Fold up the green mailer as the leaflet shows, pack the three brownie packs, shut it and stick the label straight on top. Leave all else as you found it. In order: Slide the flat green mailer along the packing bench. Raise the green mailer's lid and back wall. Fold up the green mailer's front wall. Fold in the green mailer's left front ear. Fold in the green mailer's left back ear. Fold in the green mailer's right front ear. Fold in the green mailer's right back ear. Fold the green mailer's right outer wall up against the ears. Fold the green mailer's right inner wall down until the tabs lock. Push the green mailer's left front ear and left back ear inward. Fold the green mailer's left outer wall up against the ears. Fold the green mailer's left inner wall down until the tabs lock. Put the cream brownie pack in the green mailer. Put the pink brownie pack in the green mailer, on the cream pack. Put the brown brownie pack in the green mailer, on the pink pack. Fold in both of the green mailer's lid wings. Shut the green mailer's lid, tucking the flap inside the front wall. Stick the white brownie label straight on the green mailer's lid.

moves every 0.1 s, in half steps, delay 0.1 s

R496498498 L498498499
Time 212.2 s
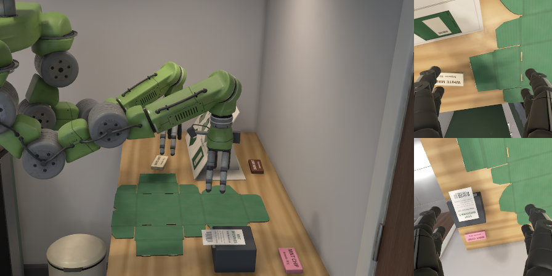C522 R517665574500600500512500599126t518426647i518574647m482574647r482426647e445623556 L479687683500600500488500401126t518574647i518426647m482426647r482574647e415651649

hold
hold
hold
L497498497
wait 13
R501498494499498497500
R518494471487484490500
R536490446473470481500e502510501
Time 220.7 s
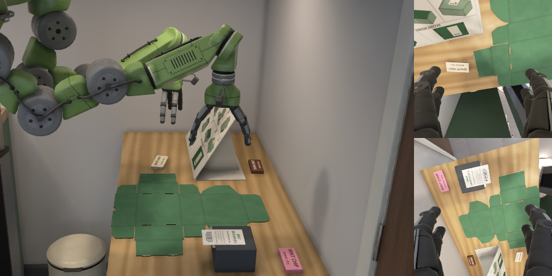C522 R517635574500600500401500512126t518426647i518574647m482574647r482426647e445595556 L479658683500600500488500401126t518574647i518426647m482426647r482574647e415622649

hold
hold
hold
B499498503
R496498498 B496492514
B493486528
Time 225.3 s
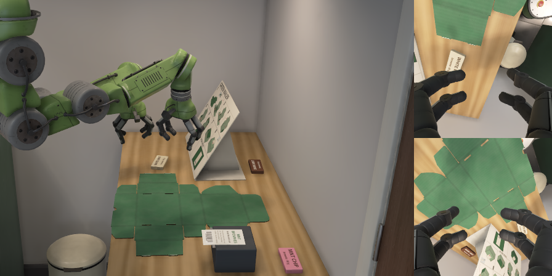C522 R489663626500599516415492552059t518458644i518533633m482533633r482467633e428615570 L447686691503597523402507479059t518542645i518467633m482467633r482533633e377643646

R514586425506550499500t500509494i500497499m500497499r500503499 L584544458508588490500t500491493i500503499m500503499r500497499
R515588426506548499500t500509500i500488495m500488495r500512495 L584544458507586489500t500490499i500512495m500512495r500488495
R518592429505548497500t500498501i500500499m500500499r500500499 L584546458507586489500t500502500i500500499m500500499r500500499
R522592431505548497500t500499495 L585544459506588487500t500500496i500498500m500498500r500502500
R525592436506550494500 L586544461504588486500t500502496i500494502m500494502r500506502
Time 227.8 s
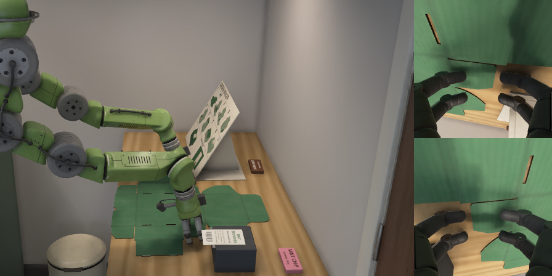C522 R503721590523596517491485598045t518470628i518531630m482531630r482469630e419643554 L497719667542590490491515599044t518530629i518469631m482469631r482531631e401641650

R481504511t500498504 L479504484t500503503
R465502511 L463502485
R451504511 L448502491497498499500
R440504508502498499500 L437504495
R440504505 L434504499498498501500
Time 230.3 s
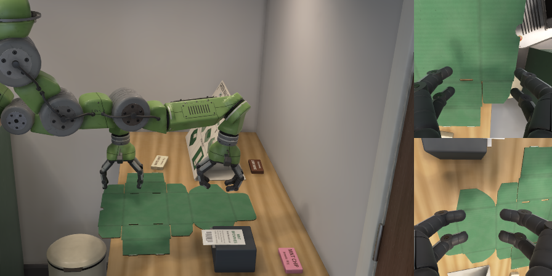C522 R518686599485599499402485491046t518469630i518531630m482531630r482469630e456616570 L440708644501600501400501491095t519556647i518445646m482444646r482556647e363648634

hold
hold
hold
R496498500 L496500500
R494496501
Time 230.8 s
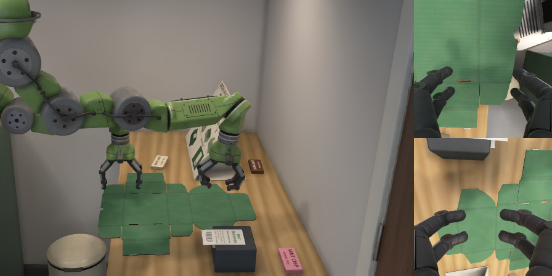C522 R519686599486599499402486490046t518469630i518531630m482531630r482469630e456616571 L440708643500600500401500490095t519556647i518444646m482444646r482556647e363647634

R496496500500498500500
R497498499
hold
hold
R500484500 L495522499
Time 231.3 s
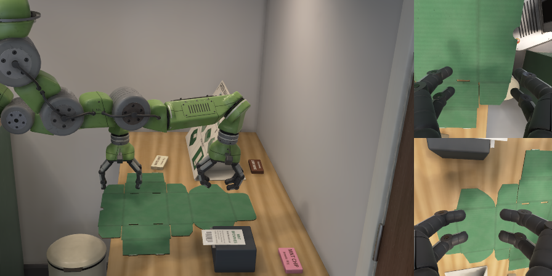C522 R518686600486599498402486489046t518469630i518531630m482531630r482469630e456616571 L440708643500600500401500490095t519556647i518444646m482444646r482556647e363647634

R502472499 L493542500
R503468501 L495548499500502500500
R503474501 L497538499500502496500
R500480500 L495522499502500483500
R500482500 L490506499503500470500
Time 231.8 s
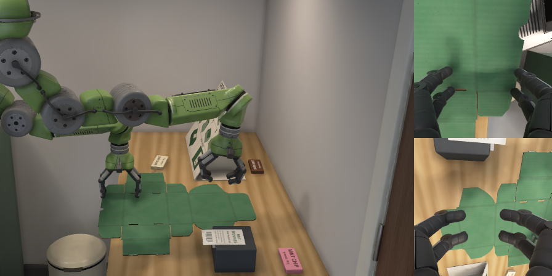C522 R519681600486599498402486489046t518469630i518531630m482531630r482469630e457613571 L439717643500600500400500491095t519556647i518444646m482444646r482556647e362650634

R498484501 L487496498505500465500
R498486501e504500502 L486498499504500463500e454508492
R497492499e504502502 L486500499503500461500e415510490
R500494500e503508501 L486500499503500459500e445506493
L487500498503500459500
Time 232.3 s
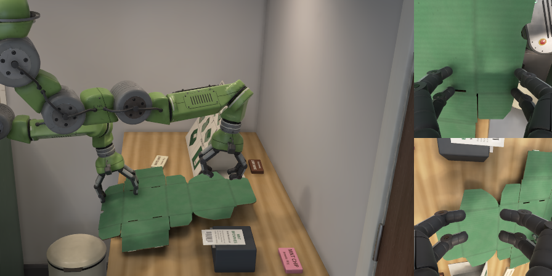C522 R520677600486599499402486489046t518469630i518531630m482531630r482469630e457612571 L438717643529596503405529491096t519556647i518444646m482444646r482556647e343653631

L490496499504500460500
L490498499504500475500
hold
L500500500500500496500
Lr500499500
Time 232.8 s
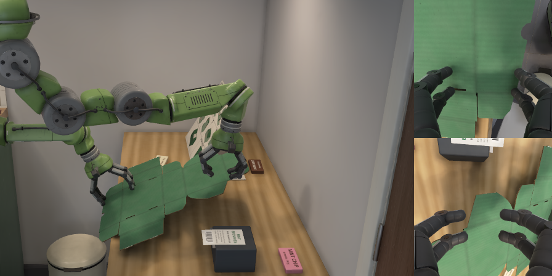C522 R520677600486599499402486489046t518469630i518531630m482531630r482469630e458613571 L436716643551586505414551492096t519556646i518444646m482444646r482557647e329652629

hold
hold
R495516496500502500500
R496534493 Lr500498501
R501548495
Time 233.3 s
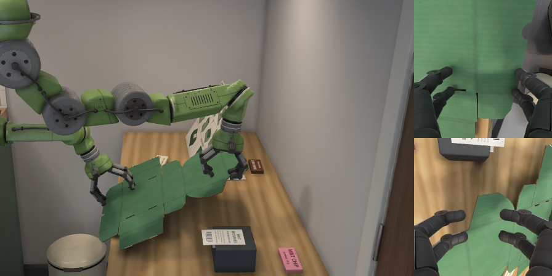C522 R520678600486599499402486490046t518469630i518531630m482531630r482469630e457614571 L436716643551586505415551492096t519556646i518444646m482444646r482557646e328652629

R504552500 Lr500498501
R485542497
R460526496 L500502500498500501500r500497500
R456514496 L502502499498500508500
R467506499 L504500500498500520500
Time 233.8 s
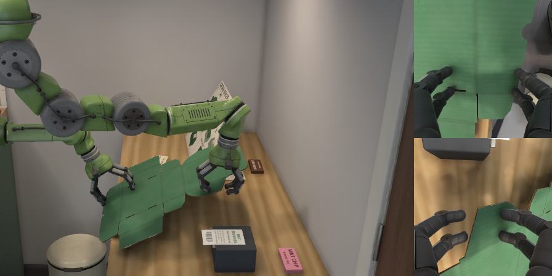C522 R517690599485599499402485490046t518469630i518531630m482531630r482469630e455621570 L437716643550586505414551492096t519556646i518444646m482444646r482557647e329652629

R479500501 L510502501498500532500
R485496502 L513504502496500540500
R477492500500498500500e496498500 L514508501496500544500e600502513
R461488497r500501500e464512491 L513512502495500547500r500499501e608496513
R441484495500500500500r500502500e449522484 L510514501496500544500e602492512
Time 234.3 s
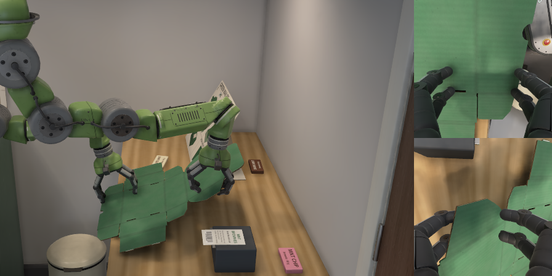C522 R510689599486599499402486490046t518469631i518531630m482531630r482467631e449624569 L438717643525597503404525491095t519556646i518445646m482445646r482557646e346652632

R429482493t500499501i500499500m500499500 L505516501496500537500i500497500m500498500r500497501
R422476493499500505500t500502500i500496499m500496499r500506499 L500516500496500525500i500497501
R419474492498500508500t500504499i500493498m500493498r500508497 L497514499498500513500i500496501r500496501
R416480491499500510500r500507498 Lm500497501
R419488492499498510500t500498500i500503501m500504501r500499500 Li500495501
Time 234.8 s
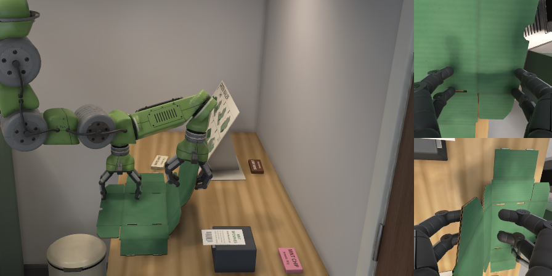C522 R493684597485599499402485490041t518471631i518528629m482528629r482470630e433627564 L440718643500600500400500490094t519556647i518446646m482445646r482557647e363650634

R440496493499498510500 Li500494500r500497501
R473502497i500505502m500505502r500496502 Lm500498500
R521508504498500501500
R562512507500500496500 L498514501499500505500i500494500
R580520509501500495500r500501500
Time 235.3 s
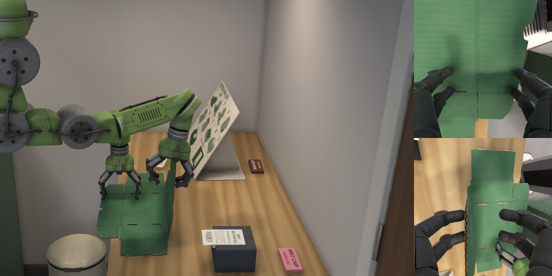C522 R482683596481598498402481489046t518469631i518530631m482531631r482467631e426627562 L439718643500600500400500490095t519556647i518445647m482443647r482555647e363650634

R580530509500500493500 Lr500499500
R575538509500500493500r500502499 Li500493500
R572544509r500502499
R567552507501500495500r500502499 Li500492499
R560552507r500502499
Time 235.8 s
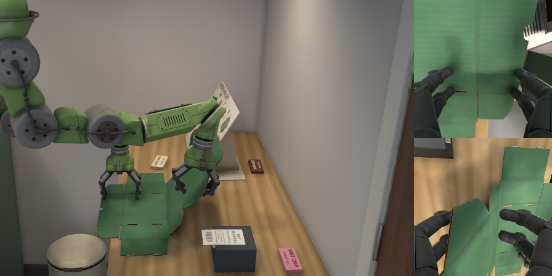C522 R502692598484599498402484489046t518469631i518531631m482531631r482468631e442628567 L439717643500600500400500490094t519556646i518446647m482444647r482556647e363650634

R537534504 Li500492499
R514512501 L495514499i500498500m500498500
Li500504500
Li500505500m500497500
Li500505500
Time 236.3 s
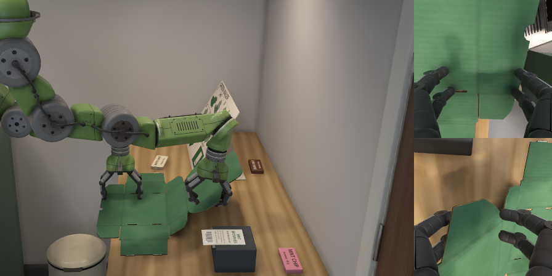C522 R510699599485599498402485489046t518469631i518531631m482531631r482469630e449628569 L440718643500600500400500490101t519556646i518439646m482445646r482557646e363650634

Rr500500501 Lm500497501
R503500501 Li500504501
Li500504501
R501500502
Li500504501
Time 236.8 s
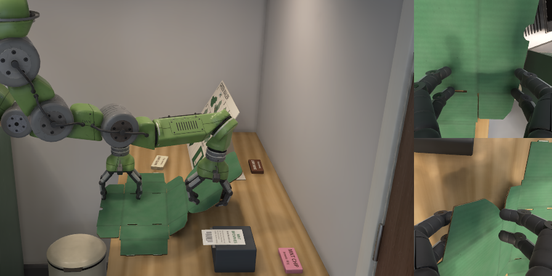C522 R510699599486599499402486489046t518469631i518531631m482531631r482469631e449628569 L440718643500600500400500490097t519556646i518443646m482444646r482556647e363650634

Rr500500499
hold
R499498498501500502500t500496505i500507507m500506507r500494507 L494496501499502505500t500495500i500507500m500505500r500494500
R501494497503498505500t500492512i500512515m500512515r500488515 L496462505499506505500t500489500i500512500m500511500r500488500
R500492496504496507500t500484515i500515514m500515514r500485514 L502444520500520504500t500489500i500512498r500488498
R498490492504496507500t500482510i500516508m500516508r500484508 L506458543502544503500t500492499i500512492m500512494r500488492
R498490492504496507500t500481503i500516502m500516502r500484502 L509482562502566503500t500496498i500513486m500512488r500487486
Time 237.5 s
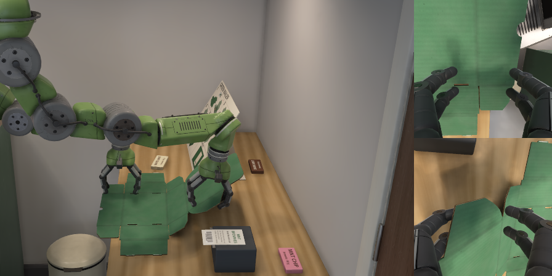C522 R511699599483599500402483488069t518459643i518544644m482544644r482456644e451627569 L440712645498600500400498497076t518547647i518454646m482453647r482546646e364648634

R499490494504496507500t500486500i500515500m500515500r500485500 L510498573502578503500t500496496i500511487m500512486r500490487
R497492495504496507500t500491500 L513506581503582501500t500494492i500504493m500504493r500496493
R500492496504496507500t500496500 L511508582503582501500t500491489i500502497m500503495r500498497
R499494494504498507500r500499500 L510508580504584500500t500490492i500502499m500502499r500498499
R499492494504498507500 L512508579504584500500t500490499i500512495m500512495r500488495
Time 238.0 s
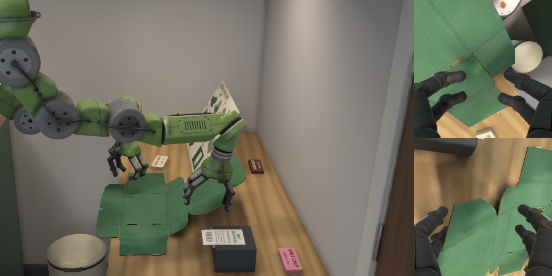C522 R511697597477597503404477483109t518437647i518563646m482563646r482437646e454624568 L443711664497600503420496560051t518536638i518468631m482468633r482532631e370649639

R497492495504496507500 L511508577504582500500t500502501i500500499m500500499r500500499
R497490495503496505500 L511508575505578497500t500501496i500497501r500503501
R497492495503496505500 L507518563505564497500i500494502
R500492496503498505500 L505530544503546498500
R497494495504498507500 L501542525502526499500t500500499
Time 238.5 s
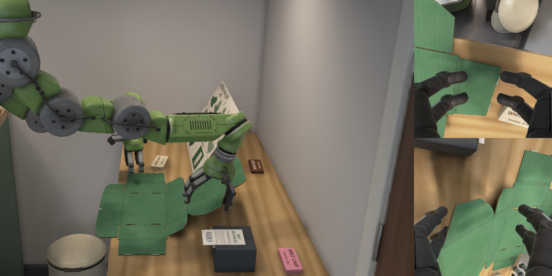C522 R511695596471596505406473480110t518437647i518563646m482563646r482437646e457621567 L446714684502600506479494598045t518531632i518470630m482470631r482530631e376650646

R497494495503498505500 L501550509502512499500
R498494497502498503500 L497542499
R496496498501498502500 L498522497
hold
Li500497504
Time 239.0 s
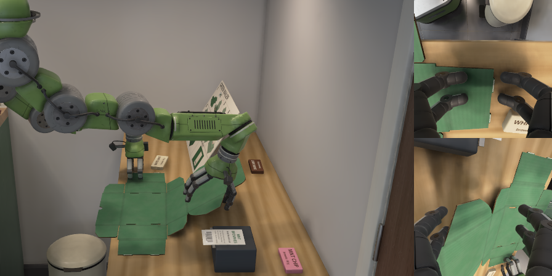C522 R511694595467594507408469478110t518437647i518563646m482563646r482437646e460618567 L447722688503600506492494599044t518531631i518471628m482470629r482531631e377651648

Lm500497503
L495516499503498501500i500496505
R498498501 Li500495506m500497504
L495516499m500496504
Li500494506
